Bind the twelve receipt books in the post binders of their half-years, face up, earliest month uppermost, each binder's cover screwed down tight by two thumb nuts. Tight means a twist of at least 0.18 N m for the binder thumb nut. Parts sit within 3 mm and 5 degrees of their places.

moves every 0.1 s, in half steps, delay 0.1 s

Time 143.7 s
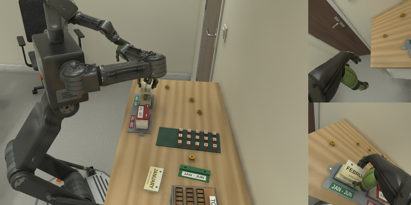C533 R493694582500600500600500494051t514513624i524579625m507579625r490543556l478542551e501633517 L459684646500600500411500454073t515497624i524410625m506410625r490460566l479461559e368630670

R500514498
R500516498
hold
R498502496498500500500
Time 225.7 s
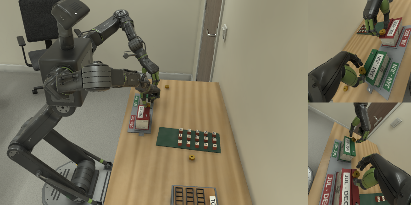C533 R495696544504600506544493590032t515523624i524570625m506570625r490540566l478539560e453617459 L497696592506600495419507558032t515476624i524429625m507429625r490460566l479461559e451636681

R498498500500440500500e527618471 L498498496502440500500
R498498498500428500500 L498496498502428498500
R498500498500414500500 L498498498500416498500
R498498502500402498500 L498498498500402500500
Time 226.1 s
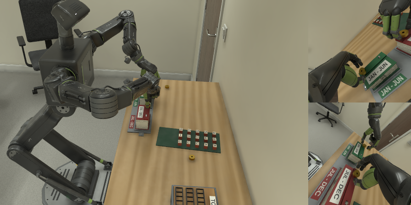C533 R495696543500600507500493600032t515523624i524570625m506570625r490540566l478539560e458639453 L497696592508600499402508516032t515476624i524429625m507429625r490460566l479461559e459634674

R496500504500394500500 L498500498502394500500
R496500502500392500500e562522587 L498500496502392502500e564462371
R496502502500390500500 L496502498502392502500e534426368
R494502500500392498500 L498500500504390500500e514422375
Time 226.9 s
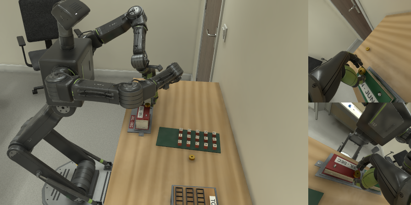C533 R494697544492600501401492515032t515523624i524570625m506570625r490540566l478539560e478648484 L497697591502600507468508406032t515476624i524429625m507429625r490460566l479461559e476617630

R498498500500496500500 L498498500500496500500
hold
Rt500501500m500499500 Lm500501500
R498498500498502500500t500512500i500490500m500488500 L498498500500502500500t500490500i500511500m500512500
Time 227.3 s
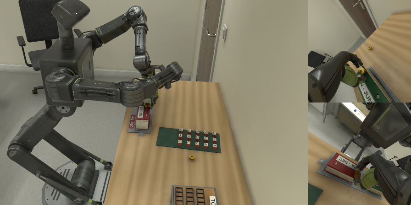C533 R494697544492600501401492510032t515523624i524570625m506570625r490540566l478539560e479648487 L497697591502600507472508404032t515476624i524429625m507429625r490460566l479461559e476616628

R498500500498506500500 L498500500500506500500
R498500500500522500500t500508500i500492500m500496500 L498500500500522500500t500490501i500510500m500507500
R498500500500542500500t501504498i499502499m500501498r500500499l500500499 L498500502500542500500t500501500i499500500m500501500
R498500498500568498500t502512495i499499498m499498497r500500497l501500497e481500441 L498500502500568500500t501492497i499503498m499504498r500500499l500500499
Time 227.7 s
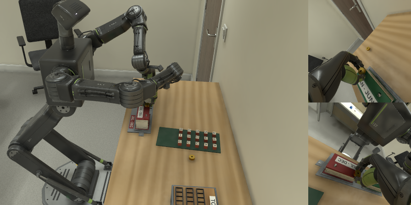C533 R494697544492600501403492522020t514529625i524563626m507563626r490540566l478539560e478649485 L497697591503600507462508408019t515472625i525437626m507437626r490460566l479461559e476616629

R500500500500590498500t503519493i498495497m499494496 L498500502500590500500t502483494i498507497m499508496r500500497l500500497
R498498498502604500500t504517494i499493498r500500497l501501497e453494404 L496498502498602500500t502478493i498510497m499509496l501500497e468490582
R498496498502608500500t504517495i499490498m500492498r500500497l501500498 L496498502498606500500t501479493r500500497
R496496500502608500500t504516495l500500498e440480413 L496498502498608500500i499510497r500500497l501499498
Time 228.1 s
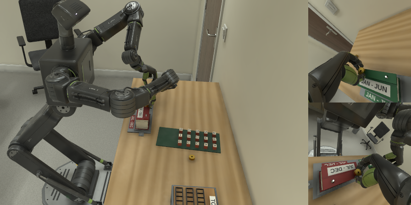C533 R495697543495600505437493577016t514532623i524565624m506562623r490540563l479540556e472648469 L497697591506600504413507451017t516470624i523437625m505439625r490460563l479461557e471614641

R498496500502606500500i498489497r500500497l500500498 L496498502498608500500t500480493l500500498e442548633
R498496500502596500500t504518494m500493497l500500498 L498498502498598500500i499511496m501509496r500500497l500500498
R498496502502582498500r500500497l500501498e458444470 L500498504500580498500r500500497l500500498
R498496500500572500500 L500498502500570500500
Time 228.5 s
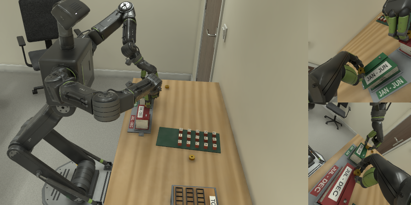C533 R495698544500600507505493600016t514531623i523564625m506560624r490540559l479540554e459642454 L497697592507600498403507522016t516469624i525438625m506439625r490460560l479460554e460621666

R498496500500564500500e478426507 L500498502498564500500t499481494r500499497l500499498
R496496500500556500500r499501498l500501498 L500498502498558500500
R494496500500552500500e490458510 L500498502500552500500t499483494i498509497m499508497l500499498
R494496502500550500500e500498502 L500498502500550500500t498486496i498507498m499507498r499499499
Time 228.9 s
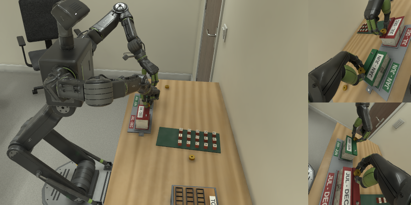C533 R495698543504600506548493588016t514531624i523564625m506560624r490541557l478541552e454628454 L497697592506600496423507563017t516470624i525438625m507439625r490459557l479459552e451625677

R496498502500550500500r500502499e510526498 L500498502500550500500t499483494i498509497m500508497l500499499e492512510
R498498502500552500500e518538499 L500498502500552500500t499481493i498510497m500509496r500498499e501540518
R498498502500554500500 L500498502498552500500e509558518
R498498502500554500500 L500498500498554500500t499485495i498508498m500507497e515562513
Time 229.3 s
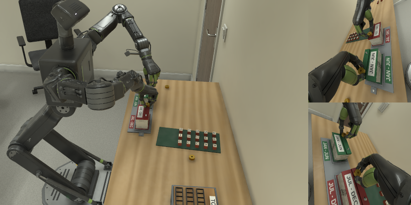C533 R495697543506600505577492564016t514531623i523564625m506561624r490543556l478541551e455631453 L497697592503600494451507587017t515470624i525438625m506439625r490458556l478458551e449628679

R498498502500556500500 L500498500500558500500e524564503
R498498502498572500500 L500498500500572500500t499482494i498509497m500508497e536570492
R498498502498588500500 L500498500500586500500t499480494i498510497m500509497
R500498502498598500500 L500498500498598500500
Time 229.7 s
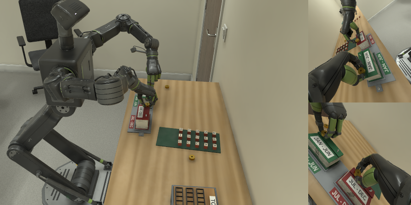C533 R495697543508600502597492522016t514531623i523564625m506561624r490543556l478541551e462630461 L497697592500600493495507600017t515470624i525438625m506438625r490457556l478458551e454642680

R500498500498604500500e556492613 L500498500498604498500
R498498500498608500500e546492618 L498498498500608500500i497511496e574508422
R498498500498610500500t506518494e530480617 L498498498502608500500
R498498498498610500500e517478605 L498498496502608500500
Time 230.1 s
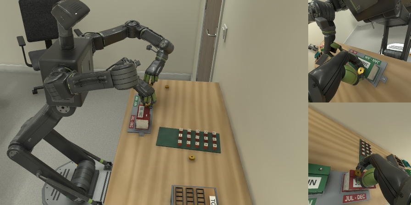C533 R495697543507600497586492449016t513531623i523564625m506561624r490543556l478541551e473628483 L497697592495600494565508575017t514469624i524438625m507438626r490457556l478458551e468647668

R498498498496608500500e505470596 L498498496500608500500t500483494i498510497e555492405
R498498496496594502500e494464580 L498498496500592500500t500485495i498508497m500508496
R498498496498574502500e495478554 L498498496502572500500t501483494i498509497m499509496
R498498496500546500500t508520494m499492497 L498498496502542498500
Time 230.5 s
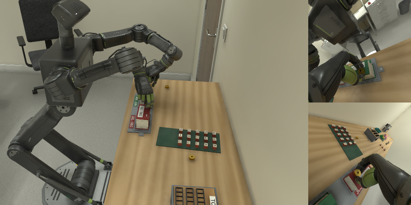C533 R494697544503600492532492406016t511531623i523563624m506560624r490543556l478541551e474621503 L497698592492600498599509514017t514470624i524438625m507438625r490457556l478458551e479646650

Rt511520494 L498498496502516498500t500486496i499507498m500506498
Rt513521494
hold
Rt515521493
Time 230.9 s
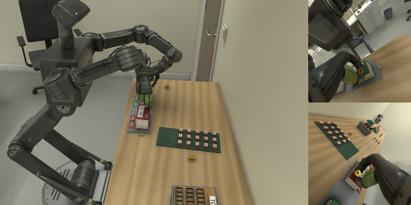C533 R494697544502600492520492402015t509531623i523562624m505559624r490543556l478541551e474621506 L497698592492600500600508502017t514470624i524438625m506438625r490457556l478458551e481646646

hold
hold
Rt515521493i498489497
hold
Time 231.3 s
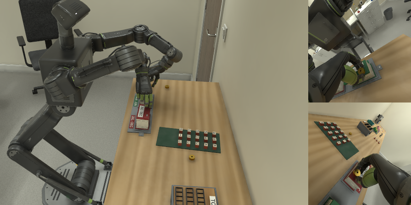C533 R494697544502600493520492402013t511532623i524563625m505557623r490543556l478541551e474621506 L497698592492600500600508502017t514470624i524438625m506438625r490457556l478458551e481646646

hold
Rt514521493i498487496m500497499
hold
Rt509513497i499492498m500498500 Lt500492498i499504499m500504499
R498498496t501502500i499499500m500500499 L498496496t500499500i500501500m500501500
Rt500498500i499502500m500502500 Lt500502500i500498500m500498500
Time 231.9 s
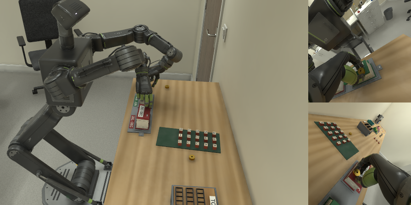C533 R494697544502600493520492402013t511532624i524564625m505556623r490543556l478541551e474621506 L497698592492600500600508502018t514471624i524438625m506438626r490457556l478458551e481646646

R498496496t500496500i499504500m500504500 L498496498t500503500i500496500m500496500
R498490496t501492500i500508500m500511501r500499501l500499501 L500490498t500507500i500492500m500490500r500501501l500501501
R500476496t503485500i500513500m500521502r500497503l501498503e486474507 L500476500500496500500t500513500i500486500m500485500r500503503
R507464484500490500500t505485500i500509500m501519502r500498506l500498505e478458493 L502466506500484500500t500509500i500489500m500489500r500502506l501502505
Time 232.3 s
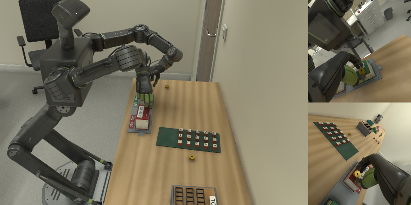C533 R494696543502600492519492402027t511524624i523570625m505564623r490542556l478541551e474620506 L497696591492600500600508502030t515476624i524431626m506431626r490458557l478459551e481646645

R526458457500468502500t503492500i500505500m501510501r500499504e474460451 L511460517500460498500r500501504l501501504
R547462428502446502500t502499500r500500503l500500502e473472405 L519464525500440498500i499499500r500500503e472484547
R562478407504432502500t501503500r500500502l501500502e470496371 L523480529502430498500r500500502l501501503e469490558
R569492397502426502500r500500502e463518354 L523492529502424498500e465496564
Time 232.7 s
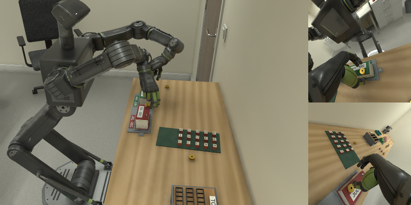C533 R502688533503600494546493411048t515515624i523577625m506578625r490540562l478539556e469612496 L501689596494600497594507534046t515483624i524422626m506422626r491460562l479460555e478642652

R571500394502422502500r500500502e451530352 L524498531502422498500r500500502l500501503e459502564
R571498394502422502500r500500502l500500502e437536359 L524496533502424498500r500500502e455500562
R571496394502422500500r500500502e430546371 L524496533502424498500e453500558
R569498399502424500500r500500502l500500502e433552393 L522498531502426498500r500500502l500499501e453500554
